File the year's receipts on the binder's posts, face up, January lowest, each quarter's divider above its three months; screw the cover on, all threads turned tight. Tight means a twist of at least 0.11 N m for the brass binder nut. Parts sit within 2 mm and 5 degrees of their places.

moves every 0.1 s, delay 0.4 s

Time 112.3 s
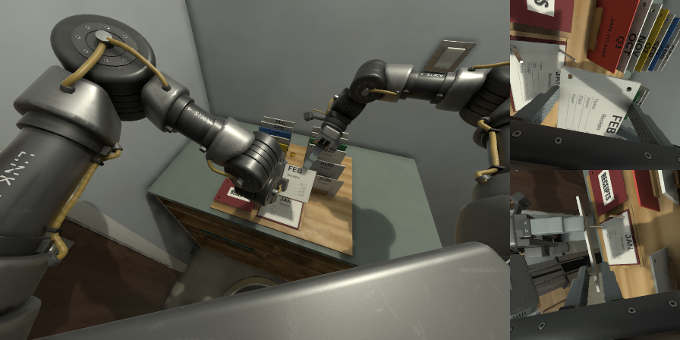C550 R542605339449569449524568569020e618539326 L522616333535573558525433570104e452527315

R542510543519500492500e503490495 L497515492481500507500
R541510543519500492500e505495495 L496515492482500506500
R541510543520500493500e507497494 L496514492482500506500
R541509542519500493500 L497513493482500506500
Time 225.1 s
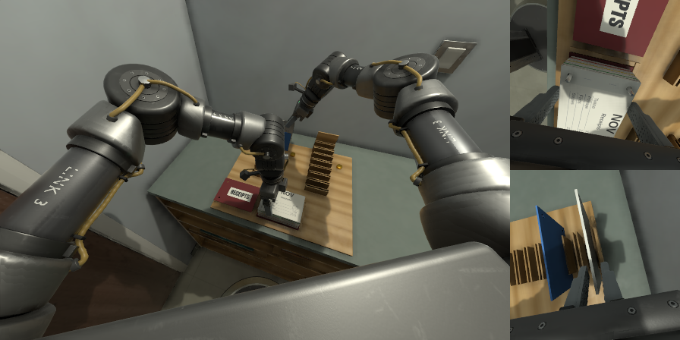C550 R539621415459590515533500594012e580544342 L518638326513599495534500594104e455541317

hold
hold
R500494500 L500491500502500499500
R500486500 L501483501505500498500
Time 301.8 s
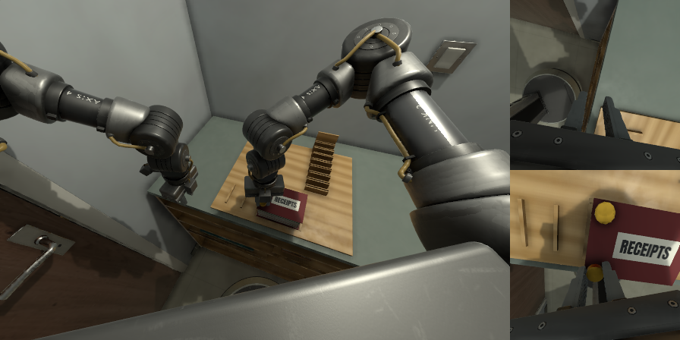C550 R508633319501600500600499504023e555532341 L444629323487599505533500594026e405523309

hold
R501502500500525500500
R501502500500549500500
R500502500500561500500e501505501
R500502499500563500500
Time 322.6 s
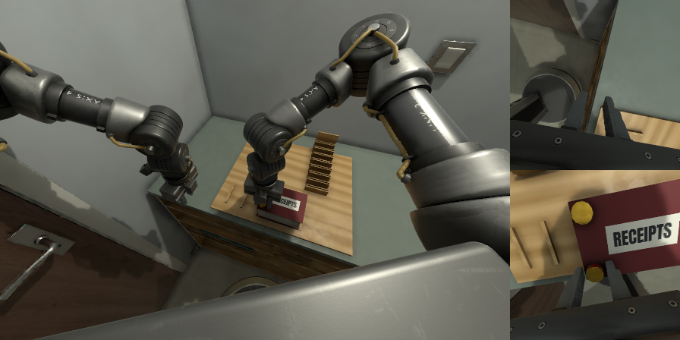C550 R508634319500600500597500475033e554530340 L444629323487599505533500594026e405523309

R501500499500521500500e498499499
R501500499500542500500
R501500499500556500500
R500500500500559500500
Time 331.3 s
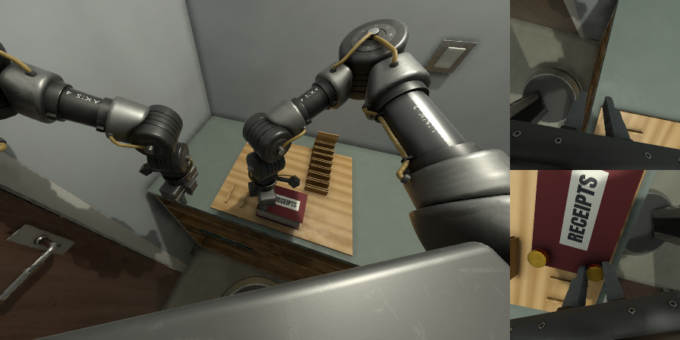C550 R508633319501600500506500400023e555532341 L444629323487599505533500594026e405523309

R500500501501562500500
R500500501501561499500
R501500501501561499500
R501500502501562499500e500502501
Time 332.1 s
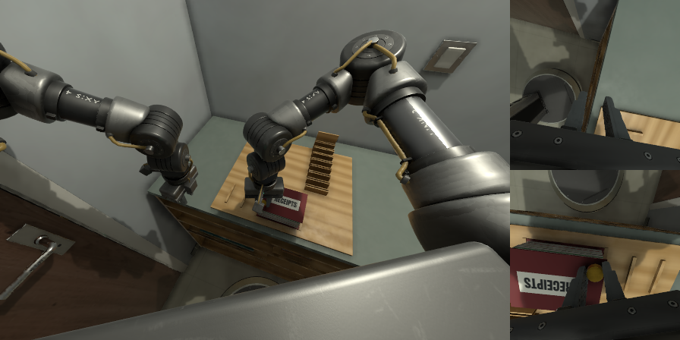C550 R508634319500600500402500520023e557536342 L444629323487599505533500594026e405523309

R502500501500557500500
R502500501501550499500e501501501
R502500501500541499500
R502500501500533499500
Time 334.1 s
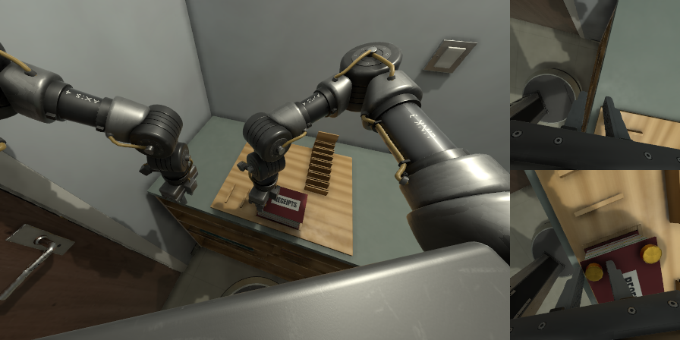C550 R508634319500600500545500589035e558540342 L444629323487599505533500594026e405523309

R510483503e511476495
R519480508e521469493
R529473512e536469492
R535469513e545474490
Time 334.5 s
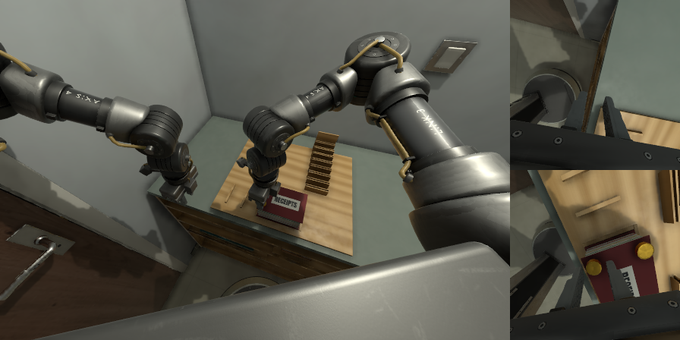C550 R508629319500600500545500590035e558535342 L444629323487599505533500594026e405523309

R530474512
R519485507
R508493503
hold
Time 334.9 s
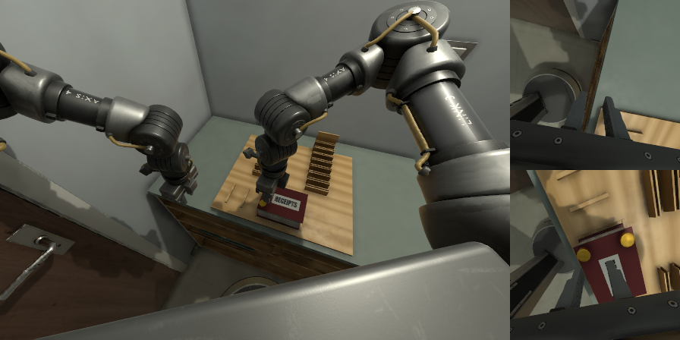C550 R515621322500600500545500590035e567525339 L444629323487599505533500594026e405523309

hold
hold
hold
hold
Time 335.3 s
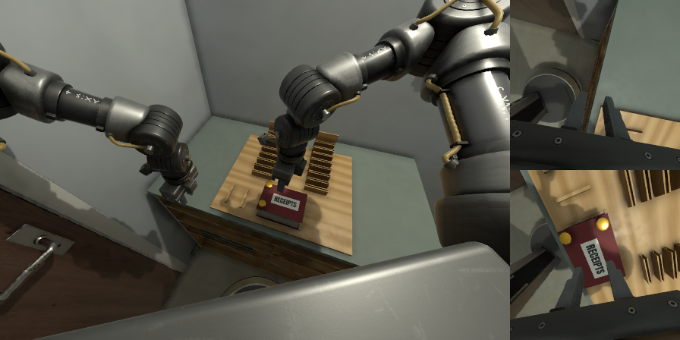C550 R523613326500600500545500590035e578519336 L444629323487599505533500594026e405523309

hold
hold
hold
hold
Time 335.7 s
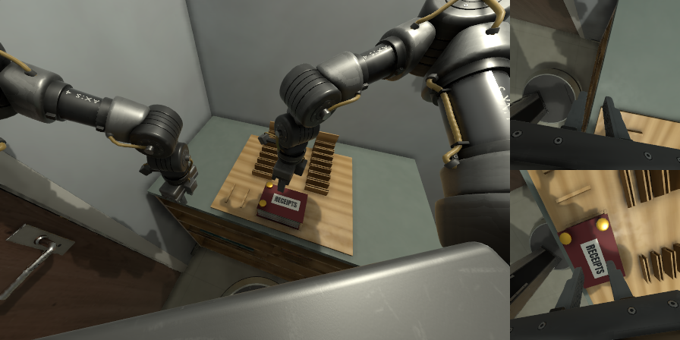C550 R523613326500600500545500590035e578519336 L444629323487599505533500594026e405523309

hold
hold
hold
hold
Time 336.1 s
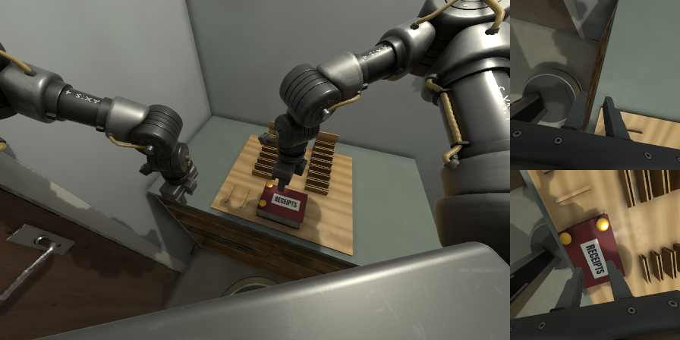C550 R523613326500600500545500590035e578519336 L444629323487599505533500594026e405523309

hold
hold
hold
hold
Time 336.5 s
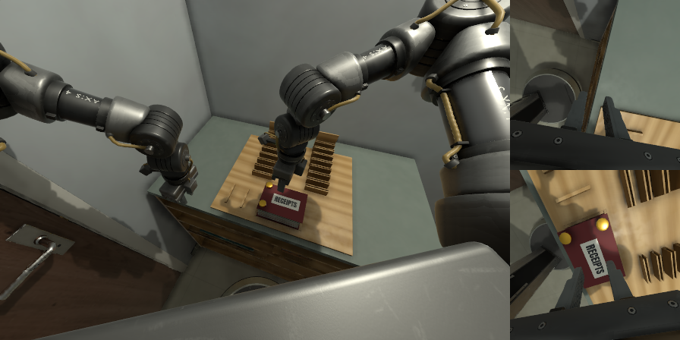C550 R523613326500600500545500590035e578519336 L444629323487599505533500594026e405523309

hold
hold
hold
hold
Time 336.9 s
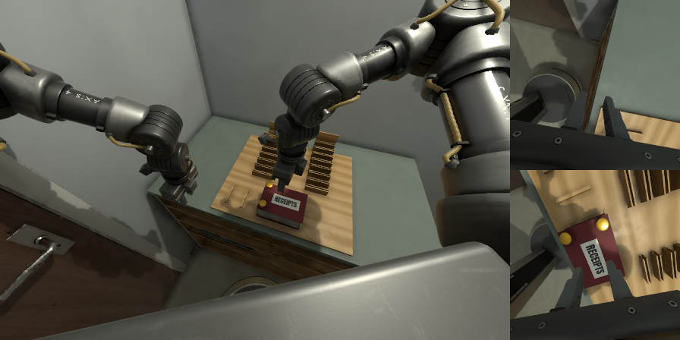C550 R523613326500600500545500590035e578519336 L444629323487599505533500594026e405523309

done
